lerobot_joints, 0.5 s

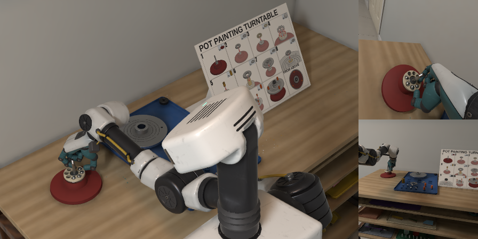R joints 65 -4 43 18 -69 -34, 727 -131 789, 0 0 -100, 82 57 0, 12, tips 17 28 106, 18 67 107, 6 44 71, -9 39 62, -21 39 56. Torso joints 245. Base. Camera -365 501 1930, 58 -54 -62, -68 -73 0
{"j1.pos": 64.8, "j2.pos": -3.8, "j3.pos": 43.2, "j4.pos": 17.7, "j5.pos": -69.5, "j6.pos": -34.0, "grip.pos": 13, "thumb_x.pos": 17.4, "thumb_y.pos": 27.9, "thumb_z.pos": 106.4, "index_x.pos": 17.6, "index_y.pos": 66.8, "index_z.pos": 107.5, "middle_x.pos": 6.0, "middle_y.pos": 43.5, "middle_z.pos": 70.8, "ring_x.pos": -9.5, "ring_y.pos": 39.5, "ring_z.pos": 61.6, "little_x.pos": -20.9, "little_y.pos": 38.7, "little_z.pos": 55.7, "t1.pos": 245.0, "forward.pos": 0.0, "left.pos": 0.0, "turn_left.pos": 0.0}

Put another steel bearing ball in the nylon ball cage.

{"j1.pos": 62.0, "j2.pos": -3.6, "j3.pos": 48.7, "j4.pos": 17.5, "j5.pos": -72.1, "j6.pos": -33.4, "grip.pos": 12, "thumb_x.pos": 17.4, "thumb_y.pos": 29.0, "thumb_z.pos": 106.3, "index_x.pos": 17.1, "index_y.pos": 66.1, "index_z.pos": 107.5, "middle_x.pos": 6.0, "middle_y.pos": 43.9, "middle_z.pos": 73.2, "ring_x.pos": -9.4, "ring_y.pos": 39.2, "ring_z.pos": 65.3, "little_x.pos": -20.9, "little_y.pos": 38.5, "little_z.pos": 58.7, "t1.pos": 244.9, "forward.pos": 0.0, "left.pos": 0.1, "turn_left.pos": 0.0}
